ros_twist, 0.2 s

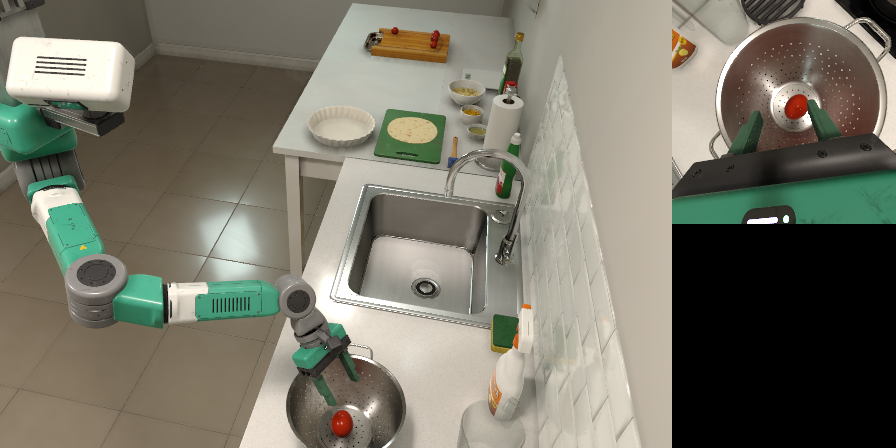R 700 -2 141, 54 -10 -84, -21 -98 -1, 62. Base. Camera 977 -594 1133, -34 68 -65, 89 46 2

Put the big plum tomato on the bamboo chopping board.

twist: {linear: {x: 0.039, y: -0.055, z: -0.170}, angular: {x: 0.03, y: 0.23, z: -0.04}}
gripper: {position: 0.062}
cmd_vel: {linear: {x: 0.000, y: 0.000}, angular: {z: 0.00}}
